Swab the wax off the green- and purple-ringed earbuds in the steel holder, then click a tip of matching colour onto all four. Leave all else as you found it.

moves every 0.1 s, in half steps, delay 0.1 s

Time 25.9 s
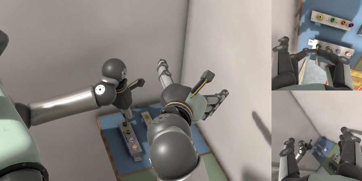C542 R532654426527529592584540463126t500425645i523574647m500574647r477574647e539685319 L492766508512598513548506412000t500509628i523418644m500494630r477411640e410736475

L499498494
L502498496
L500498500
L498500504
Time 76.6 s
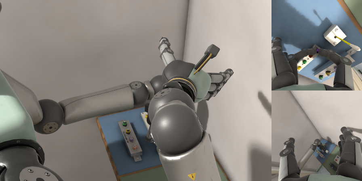C542 R532639425527529592584540463126t500425645i523574647m500574647r477574647e539670319 L521776494500600501442501419004t500514628i523408637m500492630r477411639e438716458

L480462496i500507504m500508496r500506504
L453468490504500498500t500494497i500507504r500507504
L434478486504500498500i500507504
L422490483504500498500i500506503r500503502
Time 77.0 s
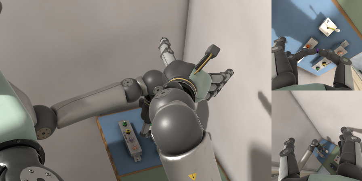C542 R532639425527529592584540463126t500425645i523574647m500574647r477574647e539670319 L513770492502600503442504419004t500513628i523415641m500491630r477418643e429721454

L426496487504500498500i500506503r500503501
L439500490504500498500i500505503
L455500490502500498500r500501500
L469500493r500502501
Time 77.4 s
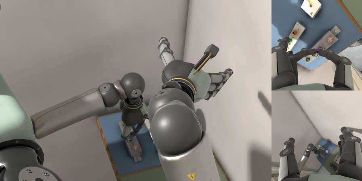C542 R532639425527529592584540463126t500425645i523574647m500574647r477574647e539670319 L499770490504600506442508419004t500513628i523421645m500491630r477420644e416727449

L484500498502500500500
L492500501
hold
hold
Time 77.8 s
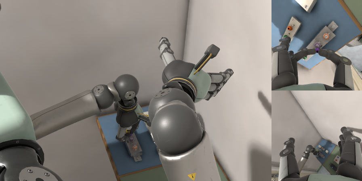C542 R532639425527529592584540463126t500425645i523574647m500574647r477574647e539670319 L498770490504600507442508419005t500513629i523422645m500491631r477422645e414727449

hold
L498500498t500491495i500498499m500515491r500498499
L500502498t500488492i500499499m500520486r500499499
L502504500
